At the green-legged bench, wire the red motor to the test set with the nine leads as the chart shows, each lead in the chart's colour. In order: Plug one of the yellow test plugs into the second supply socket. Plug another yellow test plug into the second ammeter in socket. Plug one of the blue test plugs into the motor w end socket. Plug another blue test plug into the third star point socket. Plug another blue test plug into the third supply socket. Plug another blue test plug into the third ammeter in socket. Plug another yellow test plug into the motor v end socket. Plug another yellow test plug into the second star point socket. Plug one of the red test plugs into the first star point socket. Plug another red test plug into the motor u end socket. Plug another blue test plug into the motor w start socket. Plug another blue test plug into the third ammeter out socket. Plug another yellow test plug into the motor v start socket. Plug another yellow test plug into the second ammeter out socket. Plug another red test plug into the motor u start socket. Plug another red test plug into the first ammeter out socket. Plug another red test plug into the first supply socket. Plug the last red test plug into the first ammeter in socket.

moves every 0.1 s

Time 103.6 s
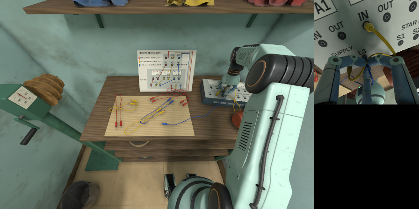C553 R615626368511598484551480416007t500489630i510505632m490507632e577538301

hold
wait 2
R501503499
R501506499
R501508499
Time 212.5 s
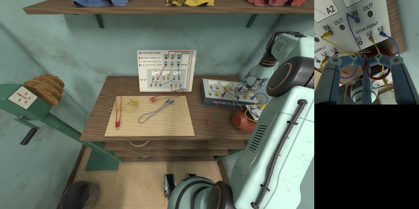C553 R640607361508599487542485411007t500488632i510504632m491506632e589537295

R500499495503532501500t500515488i482492485m518491485
R500501495503532501500
R500505496503532500500
R500509498503530499500
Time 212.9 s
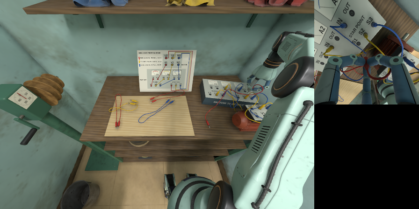C553 R640607359502599489501489401007t500488632i510505632m491506632e590536294

R499518503502521500500
R499525507501512500500
R499525510t500513489i484493488m516492487
R499522510t500511491i487495491m513494490
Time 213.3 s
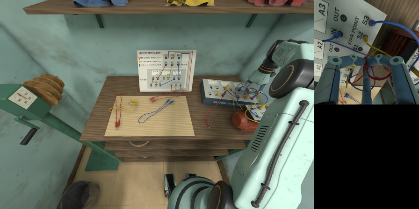C553 R639617361499600491474491404007t500488632i510505632m491506632e591540296

R500516508
R500511506t500510493i486493489m514492489
R500505504
hold
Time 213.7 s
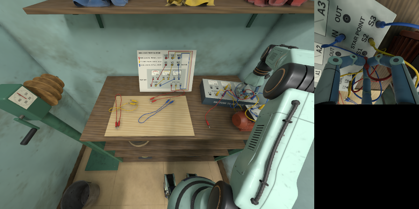C553 R639622364499600491474491404007t500488632i510505632m490506632e592543298

R500500500
hold
hold
R500502500
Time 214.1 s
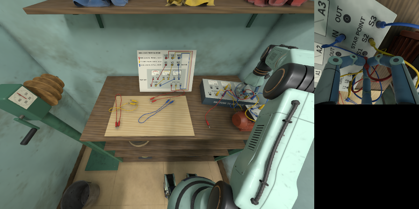C553 R639622364500600491474491404007t500488632i510505632m490506632e592543298

R500505500
R500506500
R500506500
R500504500
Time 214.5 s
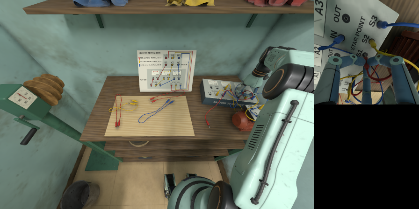C553 R639624364499600491474491404007t500488632i510505632m490506632e592544299

R500502500
hold
hold
hold
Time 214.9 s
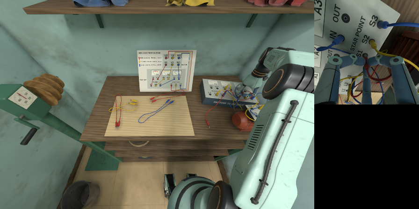C553 R639625364500600491474491404007t500488632i510505632m490506632e592544299

R500502500
R500505499
R500506499t500512492i484492487m516490487
R500507500t500513490i482491485m518489485
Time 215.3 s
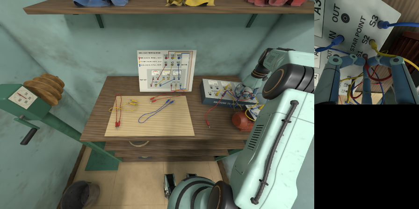C553 R639626364500600491474492404007t500488632i510505632m490506632e593544299

R500509500t500514490i481490484m519489484
R500508499
R500508499
R500510499
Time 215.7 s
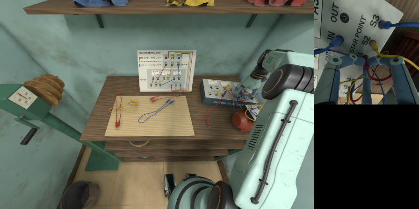C553 R639627364500600491474492404007t500488632i510505632m490506632e593545299

R500512499
R500513499
R500512499
R500514499
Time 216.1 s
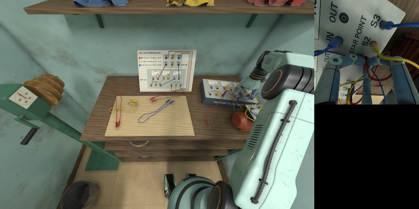C553 R639629364500600492474492404007t500488632i510505632m490506632e593545299

R500516499
R500516499
R500501500
hold
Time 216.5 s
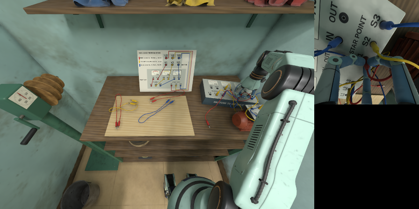C553 R639628364500600491474491404007t500488632i510505632m490506632e593545299

R500502500500500500500
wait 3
R500502499t500513491i483491486m517490486
R500503499t500506495i492496493m508495493
R500502499t500497499i502502499m498501499
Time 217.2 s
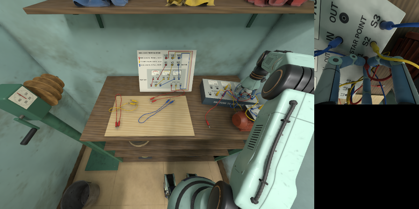C553 R639629364500600492474492404007t500488632i510505632m490506632e593545299

R500500499t500495501i506504501m494503501
R499493502t500494501i506505502
R497485503500499500500i505504502m495503501
R491477499500490500500t500499500i504503501m498501500
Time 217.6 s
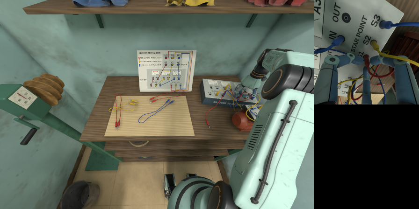C553 R639627364500600491475492404018t500482633i515508632m486508632e592544299

R484471492501478500500i503502501
R476475481502467500500i501500500
R471482472502458499500i499499500m501500500
R470489468503454498500i498499499
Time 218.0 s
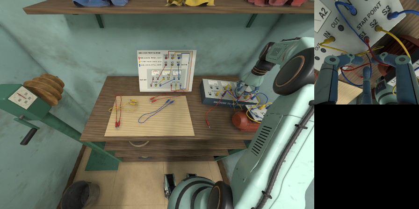C553 R629615357504600495522494403022t500482632i518510633m484509632e583528289

R471494469503453498500i497499499
R474497471501454498500
R475499471500454498500
R475500472499454498500i498499500
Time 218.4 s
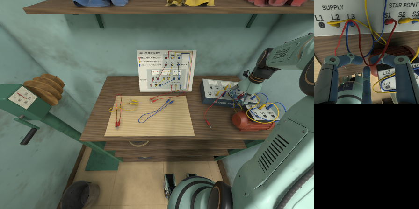C553 R617614344508600503580496440020t500482632i516509633m485509632e572514275

R475501473498453497500
R475502475496454497500i500499500
R475502476493454498500i501500500
R474503478490455499500
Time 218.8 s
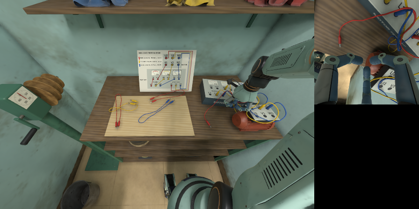C553 R606614333509599504599490508019t500482632i515508633m485509632e564508264

R473505480488455501500
R472509485485456503500
R471514491482457504500
R471520501480458507500
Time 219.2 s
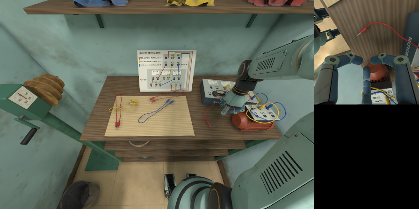C553 R595617326508599491577499564019t500482632i515509633m485509632e562508265

R475524509478461509500
R479530513476463512500
R483533514476465514500
R489532511479472514500
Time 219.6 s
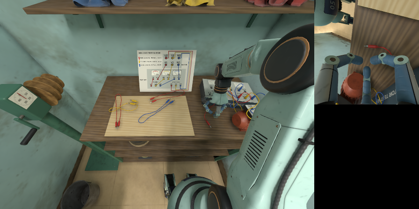C553 R584630329507591459519540590019t500482632i515509633m485509632e563521287

R493530506483479512500
R497526502488486508500
R499519500494493505500
R499511499498497503500
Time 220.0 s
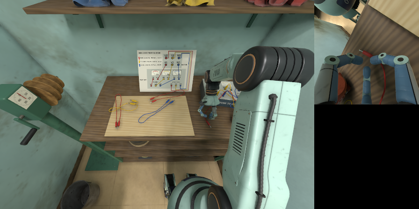C553 R582640330507582444494557582019t500482632i515509633m485509632e565534300

R500504499
R500500499500500500500
hold
R500500500
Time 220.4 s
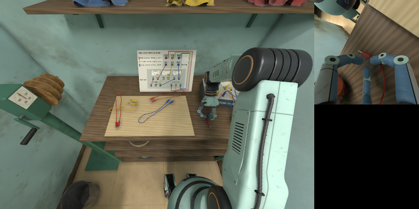C553 R582642330506582443492557582019t500482632i515509633m485509632e565534301

R500502498500498500500
R501503497500495500500
R501503496500494500500
R500504496501495500500
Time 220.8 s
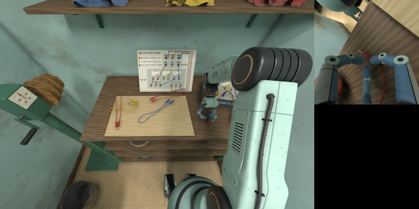C553 R582643329509582443487557581019t500482632i515509633m485509632e564534301

R500504496501495500500
R501503496500494500500
R501503496500494500500
R501504496500495499500
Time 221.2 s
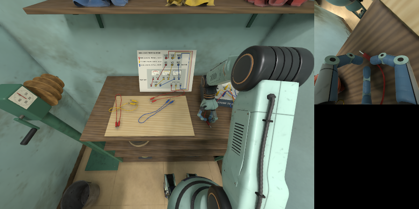C553 R583645327514582445479557580019t500482632i515509633m485509632e563533300

R500504496500495500500
R500504495500494500500
R501504496501495500500
R501504497501497500500
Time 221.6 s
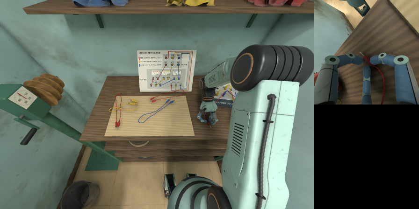C553 R583647325518583447474556578019t500482632i515509633m485509632e562532299

R501504498
R500505498
R500506498
R500506499
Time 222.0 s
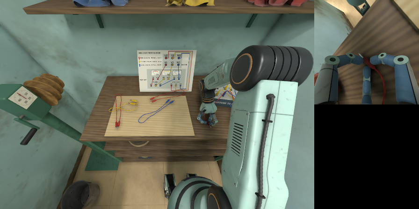C553 R583649324519583447473556578019t500482632i515509633m485509632e562532300

R501506500
R501506500
R500500500
R500499499i499502501m499501501
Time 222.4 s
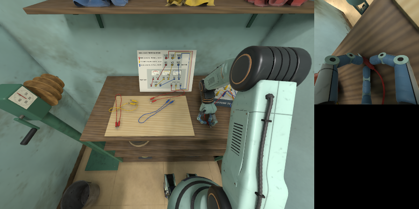C553 R583649324519583447473556578019t500482632i515508632m485509632e562533300

hold
hold
Ri500501500
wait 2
R500501500
R500502500
hold
R501502500i500502501
Rm500501500
hold
Rt500505500i496499500m504498500
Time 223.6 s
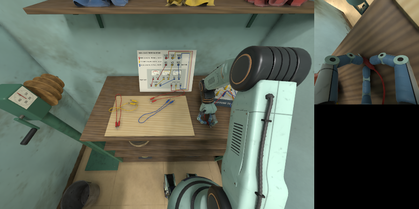C553 R583650324518583447473556578019t500483632i515508632m485508632e562533300

R500502500499500500500
Rt500505500i495499500m504498500
Rt500499500i496499500m504498500
Rt500500499i499500500m501500500
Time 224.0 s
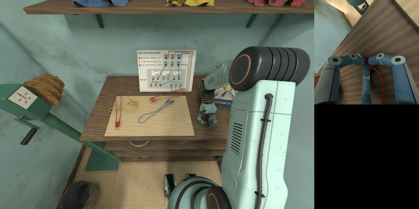C553 R583650325518583447473556578011t500486632i512506633m488506633e562533300

Rt500502498i496499497m504499497
Rt500504498i495498496m505498496
Ri494498496m506498496
R501500499i493498496m507498496
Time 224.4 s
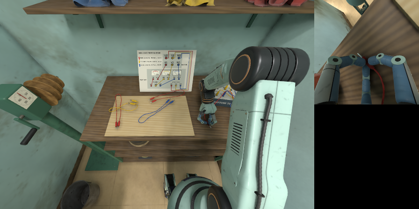C553 R583650324518583447473556578009t500488630i512505632m488505632e562533300

R501497499i492497495m508497495
R500493500t500502499m508497494
R500486500i491497494
R500481500m509497494
